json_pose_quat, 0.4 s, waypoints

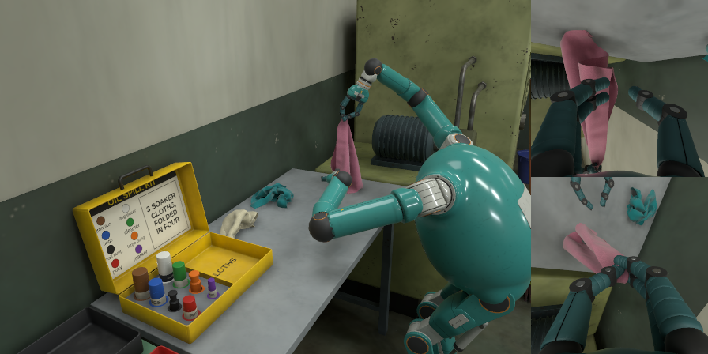R 526 -165 1202, 43 18 -88, 78 41 47, 0, tips 0 -1 144, 12 0 146, -12 4 147. L 524 -50 965, 52 -79 -33, 84 55 0, 26, tips 0 22 145, 12 -21 146, -12 -22 146. Base. Camera -196 1475 1643, 54 -76 -37, -83 -56 -6
{"right": {"position": [0.526, -0.165, 1.202], "rotation": [0.141, 0.508, 0.826, 0.197], "gripper": 0.000, "thumb": [0.000, -0.001, 0.144], "index": [0.012, 0.000, 0.146], "middle": [-0.012, 0.004, 0.147]}, "left": {"position": [0.524, -0.050, 0.965], "rotation": [0.508, 0.389, 0.718, -0.275], "gripper": 0.026, "thumb": [0.000, 0.022, 0.145], "index": [0.012, -0.021, 0.146], "middle": [-0.012, -0.022, 0.146]}, "base": [0.000, 0.000, 0.000]}

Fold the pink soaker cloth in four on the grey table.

{"right": {"position": [0.526, -0.165, 1.203], "rotation": [0.141, 0.509, 0.826, 0.197], "thumb": [0.000, 0.027, 0.124], "index": [0.012, -0.024, 0.131], "middle": [-0.012, -0.020, 0.131]}, "left": {"position": [0.551, -0.086, 0.963], "rotation": [0.527, 0.389, 0.697, -0.291], "gripper": 0.027, "thumb": [0.000, 0.023, 0.146], "index": [0.012, -0.022, 0.147]}}
